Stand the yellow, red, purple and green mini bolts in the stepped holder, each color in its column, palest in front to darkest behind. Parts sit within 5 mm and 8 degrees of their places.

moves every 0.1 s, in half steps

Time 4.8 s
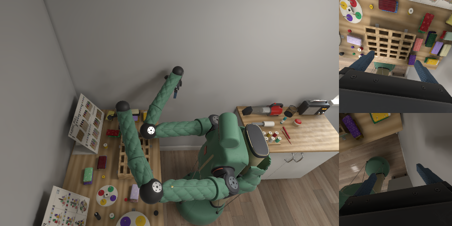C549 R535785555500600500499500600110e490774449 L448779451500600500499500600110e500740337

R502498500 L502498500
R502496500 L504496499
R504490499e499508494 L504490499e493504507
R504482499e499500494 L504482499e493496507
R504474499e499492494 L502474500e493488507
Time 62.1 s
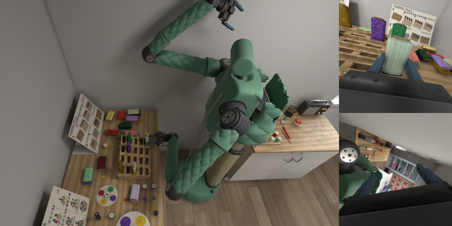C549 R613625556584552516535426558110e486688544 L483845475401512493493500600055e535800360

L500524502e498506511
L502518502e502506508
L502508502e499502506
L502504502500500500515
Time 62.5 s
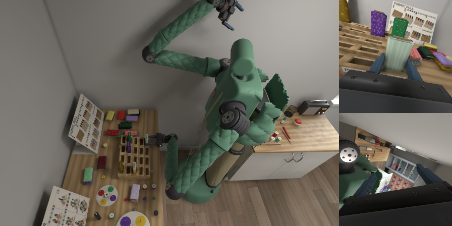C549 R613625556584552516535426558110e486688544 L483849475401512493493500600055e536801361

hold
hold
hold
L502496502
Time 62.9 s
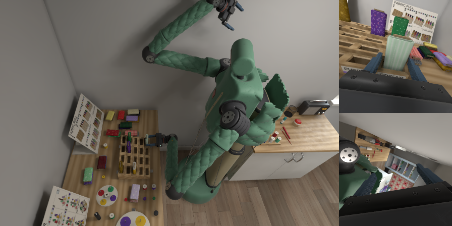C549 R613625556584552516535426558110e486688544 L483850475401513493493500600070e536802361

L506490501
L515482501
L540468505
L564456519e503508505
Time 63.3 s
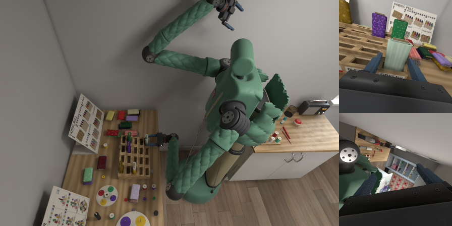C549 R613625556584552516535426558110e486688544 L486847475401513493493500600070e537802360

L568458548495506495500e492514528
L553468582489512488500e479516552
L517484603478522476500e458502560
L484494612468532466500e437480559
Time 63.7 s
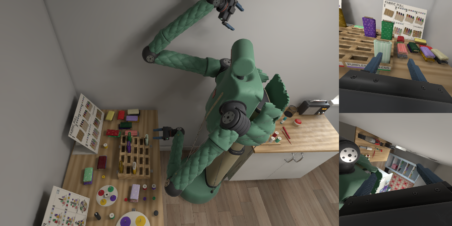C549 R613625556584552516535426558110e486688544 L496841489402521500502508600070e533804368

L455500612460540458500e420460555
L442504607457542454500e410446557
L434506601457542452500e404434558
L434506592459542452500e405426562
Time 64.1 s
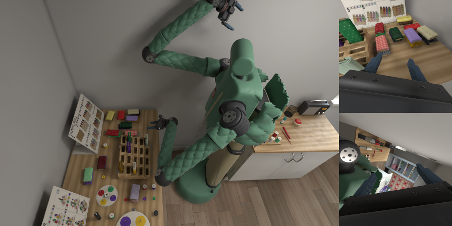C549 R612625557584552516535426558110e486688544 L485842511416552515535531589070e516795380

L429504585459542452500e406418566
L429504575461542453500e413416570
L426504572461540453500e417412580
L421504569459542454500
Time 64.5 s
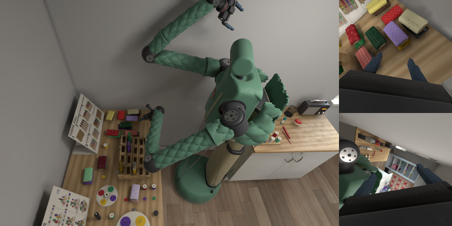C549 R613625557584552516535426558110e486688544 L469844528443580517569536563070e498778395

L421504560459540454500
L419502553461540453500
L419498549461540455500
L421498540464538457500
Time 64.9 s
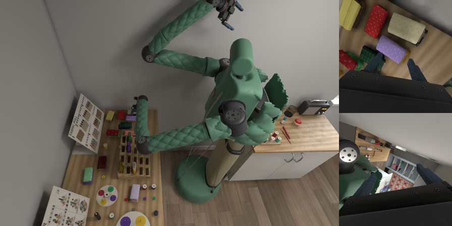C549 R613625557584552516535426558110e486687544 L452845539474596503592524530070e487763416

L423498533465536461500
L424498527470532466500
L425500523478524474500
L420504518484516483500e516486630
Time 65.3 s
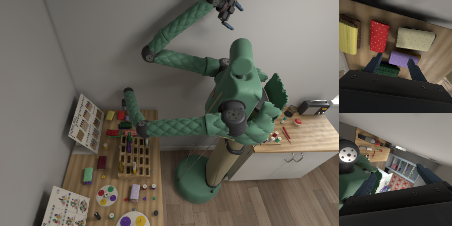C549 R613625558584552516535426558110e486687544 L435846546497599485600504506070e486757442

L417512512490510492500
L422516507
L451516501
L479512496500500502500
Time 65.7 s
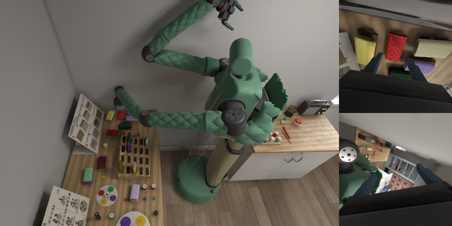C549 R613625557584552516535426558110e486687544 L420849549501598481600499501070e489755460

L497508495
hold
hold
hold
